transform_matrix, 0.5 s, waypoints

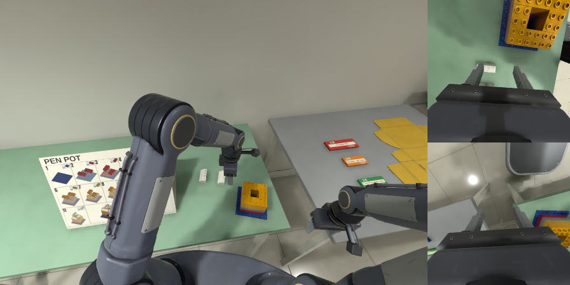R 278 -323 114, 0 0 -100, -5 100 0, 66. L 468 -21 104, 0 -6 -100, -100 3 0, 66. Base. Camera 51 7 759, 67 7 -74, 10 -99 0
right matrix: -0.999 -0.046 0.003 0.278 -0.046 0.999 0.002 -0.323 -0.003 0.002 -1.000 0.114; gripper: 0.066
left matrix: -0.026 -1.000 0.000 0.468 -0.998 0.026 -0.062 -0.021 0.062 -0.001 -0.998 0.104; gripper: 0.066
base: 0.000 0.000 0.000

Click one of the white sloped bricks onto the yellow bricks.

right matrix: -0.999 -0.046 0.003 0.278 -0.046 0.999 0.001 -0.323 -0.003 0.001 -1.000 0.114
left matrix: 0.022 -1.000 0.000 0.508 -1.000 -0.022 -0.006 0.103 0.006 0.000 -1.000 0.053
